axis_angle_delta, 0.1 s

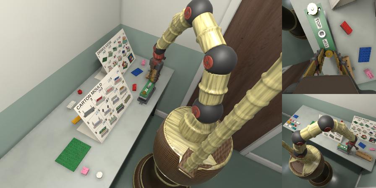R 462 -315 112, 0 0 -100, 99 -13 0, 37. Base. Camera 79 555 993, 31 -58 -75, -81 -57 11

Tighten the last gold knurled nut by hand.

position: 0.1 0.0 0.0; rotation: -0.01 -0.01 1.00 27.5; gripper: 0.0
base: 0.0 0.0 0.0
